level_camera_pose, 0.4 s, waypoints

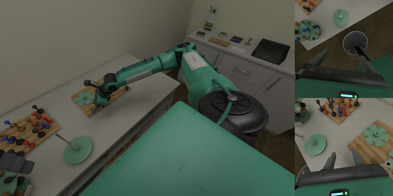R -304 562 392, -63 76 -16, -25 0 97, 54. L -287 257 32, 0 100 0, 99 0 14, 110. Base. Camera 687, 0 78 63, 100 0 0
R424641348437576484475500597054 L428564258500600500599500514110 B500500500

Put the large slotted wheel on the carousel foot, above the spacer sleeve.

R430641387436576508511499599054
